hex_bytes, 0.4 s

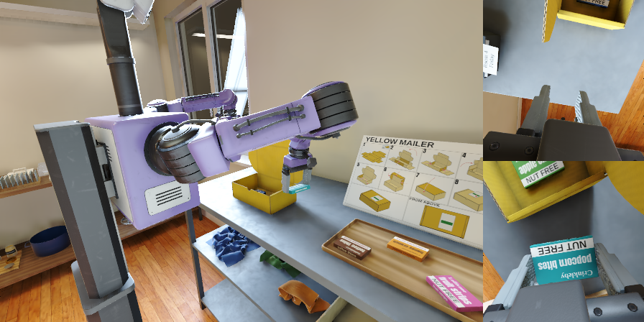R 177 344 810, -6 99 12, 90 0 44, 84. L -59 223 1192, 4 100 -4, -77 0 -64, 38. Base. Camera 469, -2 27 96, 100 8 0

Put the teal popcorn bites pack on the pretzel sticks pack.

D8C7458E684A9406C321280080080080080080099C800800800
